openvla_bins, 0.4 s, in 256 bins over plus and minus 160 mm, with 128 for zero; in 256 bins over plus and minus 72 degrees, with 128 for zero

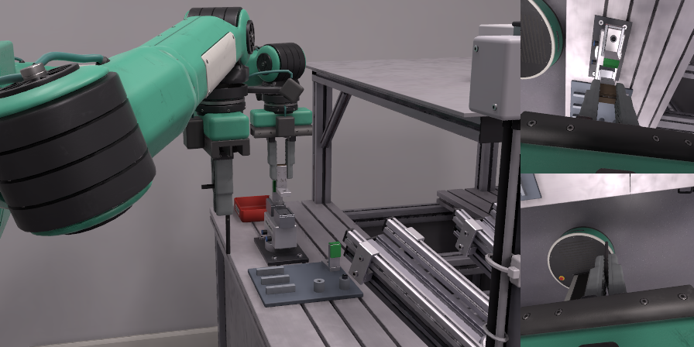R -48 39 825, 2 97 24, 27 23 -94, 5. L 40 -3 1242, 1 97 25, 98 -6 19, 20. Base. Camera 473, -1 -97 -25

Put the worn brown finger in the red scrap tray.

128 128 128 128 128 128 0 113 101 193 128 128 128 1 128 128 128
